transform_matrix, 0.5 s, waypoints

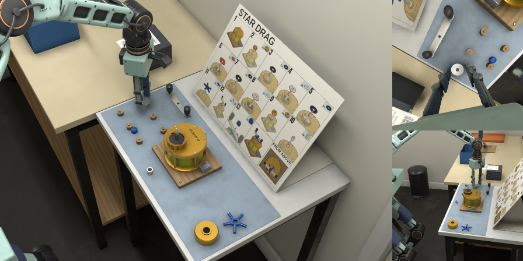R 591 229 817, 0 0 -100, -72 -69 0, 45. Base. Camera 116 -679 1857, 38 52 -76, 81 -58 1
matrix: 0.693 -0.721 0.003 0.591 -0.721 -0.693 -0.001 0.229 0.003 -0.001 -1.000 0.817; gripper: 0.045
base: 0.000 0.000 0.000

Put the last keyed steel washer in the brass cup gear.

matrix: 0.693 -0.721 0.005 0.592 -0.721 -0.693 0.000 0.230 0.004 -0.004 -1.000 0.811; gripper: 0.031
